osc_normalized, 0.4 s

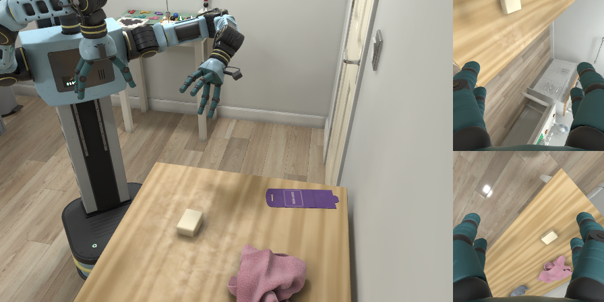R 484 -5 345, 0 0 -100, 0 100 0, 112, tips 19 -66 131, 19 66 131, -19 66 131, -19 -66 131. L 514 239 247, 40 -71 -58, 28 -51 81, 112, tips 19 66 131, 19 -66 131, -19 -66 131, -19 66 131. Base. Camera 1457 -180 815, -71 39 -59, 48 88 0

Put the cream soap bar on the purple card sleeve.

[0.000, 0.000, 0.000, 0.000, 0.000, 0.000, -1.00, 0.000, 0.000, 0.000, 0.000, 0.000, 0.000, 0.000, 0.000, 0.000, 0.000, 0.000, 0.000, 0.001, -0.013, -0.050, 0.023, 0.032, 0.009, -1.00, 0.000, 0.000, 0.000, 0.000, 0.000, 0.000, 0.000, 0.000, 0.000, 0.000, 0.000, 0.000, 0.000, 0.000, 0.000]
